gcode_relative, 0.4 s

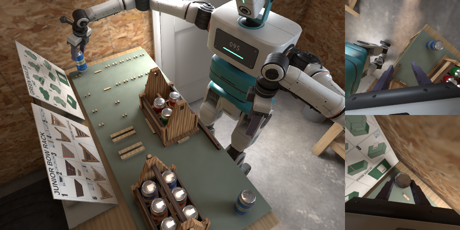R 520 -710 142, 15 -38 -91, -93 -37 0, 56. L 330 240 276, 0 0 -100, 86 51 0, 64. Base. Camera 883 425 967, -43 -46 -78, -73 68 0

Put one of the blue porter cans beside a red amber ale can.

T1 G91 G1 X-15.1 Y72.6 Z51.4 A-0.1 B0.1 C-2.3 S50.5
T2 G91 G1 X0.0 Y0.0 Z0.0 A0.0 B0.0 C0.0 S63.8
